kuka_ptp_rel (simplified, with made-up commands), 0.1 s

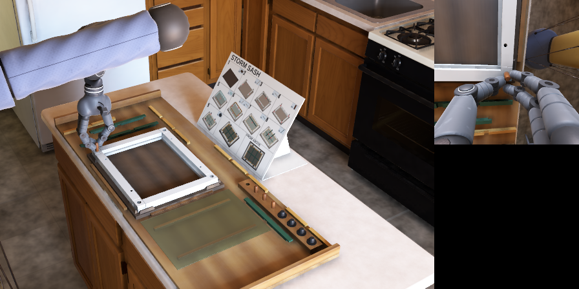R joints 98 10 -112 114 -69 6 16, 557 80 75, -10 -5 -99, -99 6 10, 0, tips 0 -13 176, 15 15 178, -15 3 175. Torso joints 836. Base. Camera -60 -1521 1150, 48 69 -54, 82 -57 1

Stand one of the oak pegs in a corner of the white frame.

GRIP(11.0)
SET_thumb({thumb_x 0.0, thumb_y -3.7, thumb_z -0.1})
SET_index({index_x 0.0, index_y 3.7, index_z 0.0})
SET_middle({middle_x 0.0, middle_y 8.0, middle_z 0.8})
